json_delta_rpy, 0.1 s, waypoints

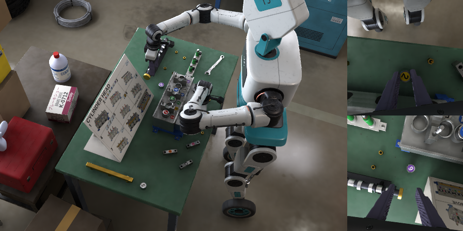R 550 -181 922, 0 0 -100, 18 98 0, 50. L 299 39 828, 0 0 -100, 1 100 0, 26. Base. Camera 401 1168 2517, 1 -56 -83, -100 -8 4

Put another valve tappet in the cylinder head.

{"right": {"position": {"x": 1.0, "y": 0.1, "z": 1.1}}, "left": {"position": {"x": 0.0, "y": 0.0, "z": 40.0}, "grip": 0.00}}
